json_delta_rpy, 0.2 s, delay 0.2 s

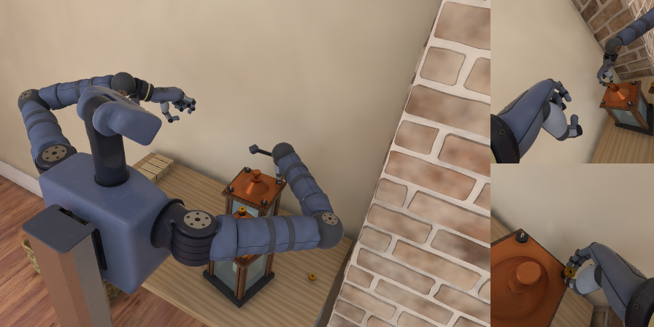R 620 -201 1075, 5 2 -100, 98 20 6, 17, tips 14 32 124, 24 65 125, 6 63 125, -10 40 58, -21 41 53. L 479 115 1282, 33 -34 -88, -62 63 -47, 18, tips 17 -24 106, 17 -70 108, 6 -44 74, -10 -40 66, -21 -39 60. Base. Camera -450 -607 1994, 71 36 -61, 51 -86 7

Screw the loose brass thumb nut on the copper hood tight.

{"right": {"position": {"x": 0.9, "y": 0.8, "z": 0.3}, "rotation": {"roll": 0.1, "pitch": 0.1, "yaw": -21.0}, "grip": 0.03, "thumb": {"thumb_x": 0.2, "thumb_y": -1.1, "thumb_z": 0.0}, "index": {"index_x": 0.0, "index_y": 0.9, "index_z": 0.1}, "ring": {"ring_x": -0.5, "ring_y": 0.5, "ring_z": -1.0}}}
